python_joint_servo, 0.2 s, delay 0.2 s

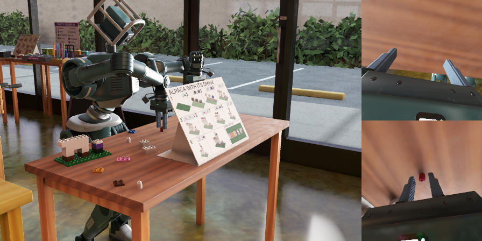R joints 107 2 -107 110 -80 69 19, 301 58 28, 1 0 -100, -100 8 -1, 31. L joints 113 94 -96 137 102 -103 44, 269 351 117, -1 0 -100, 0 -100 0, 110. Torso joints 221. Base. Camera 1520 -1263 503, -62 74 -24, 77 64 1
right.servo_j([1.862, 0.033, -1.869, 1.927, -1.390, 1.210, 0.323])
right.gripper.move(0.031)
left.servo_j([1.978, 1.645, -1.672, 2.388, 1.782, -1.806, 0.770])
left.gripper.move(0.110)
torso.move(0.221)
base.move(0.000, 0.000, 0.000)

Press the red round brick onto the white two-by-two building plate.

right.servo_j([1.853, 0.024, -1.891, 1.929, -1.414, 1.187, 0.333])
left.servo_j([1.979, 1.644, -1.670, 2.388, 1.783, -1.807, 0.771])
